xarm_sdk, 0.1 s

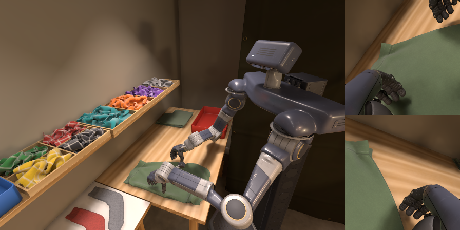R 452 -159 51, 14 6 -99, 54 -84 3, 60, tips 15 10 124, 21 84 125, 4 84 126, -13 85 122, -28 87 109. L 565 18 50, 1 -2 -100, -44 90 -2, 58, tips 15 -10 124, 21 -83 125, 4 -83 126, -13 -84 122, -28 -86 109. Base. Camera 525 676 801, -7 -89 -46, -99 11 -6
right.set_servo_cartesian([451.7, -158.7, 51.0, 178.4, -8.7, 32.8])
right.set_gripper_position(530)
right.move_thumb(14.6, 9.6, 124.5)
right.move_index(20.9, 84.4, 125.1)
right.move_middle(3.8, 84.3, 125.6)
right.move_ring(-12.6, 84.9, 121.9)
right.move_little(-27.7, 86.9, 109.2)
left.set_servo_cartesian([565.0, 18.2, 50.5, -179.0, 0.1, -153.7])
left.set_gripper_position(513)
left.move_thumb(15.3, -10.2, 124.3)
left.move_index(20.6, -83.3, 125.2)
left.move_middle(4.3, -82.9, 125.5)
left.move_ring(-12.6, -83.7, 121.8)
left.move_little(-27.6, -85.8, 109.2)
base.move(0.0, 0.0, 0.0)

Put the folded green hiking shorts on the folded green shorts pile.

right.set_servo_cartesian([446.7, -156.2, 46.4, 178.7, -8.7, 30.7])
right.set_gripper_position(534)
right.move_thumb(14.7, 9.2, 124.5)
right.move_index(20.9, 84.6, 125.1)
right.move_middle(3.8, 84.5, 125.6)
right.move_ring(-12.6, 85.1, 122.0)
left.set_servo_cartesian([570.6, 15.5, 45.4, -178.9, 0.0, -154.8])
left.move_thumb(15.3, -10.3, 124.3)
left.move_index(20.6, -83.5, 125.2)
left.move_middle(4.4, -82.9, 125.5)
left.move_ring(-12.6, -84.3, 121.8)
left.move_little(-27.9, -85.5, 109.5)
base.move(0.2, 0.1, 0.0)
